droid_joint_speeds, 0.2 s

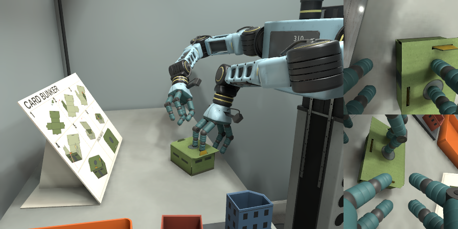R joints 74 75 -92 124 -78 28 -172, 449 -120 926, 34 73 -59, 77 15 62, 19, tips 19 -18 131, 19 17 131, -19 17 131, -19 -18 131. L joints 86 16 -102 112 -117 84 107, 402 -6 858, 31 4 -95, 94 12 32, 66, tips 19 42 131, 19 -40 131, -19 -39 131, -19 42 131. Torso joints 666. Base. Camera 804 670 1204, -36 -88 -29, -92 39 -2

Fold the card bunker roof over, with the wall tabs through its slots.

[0.00, 0.00, 0.00, 0.00, 0.00, 0.00, 0.00, 0.83, 0.000, 0.000, 0.000, 0.000, 0.000, 0.000, 0.000, 0.000, 0.000, 0.000, 0.000, 0.000, 0.00, 0.00, 0.00, 0.00, 0.00, 0.00, 0.01, 0.44, 0.000, 0.003, -0.001, 0.000, 0.010, 0.001, 0.000, 0.010, 0.002, 0.000, -0.007, 0.004, 0.000, 0.000, 0.000, 0.00]
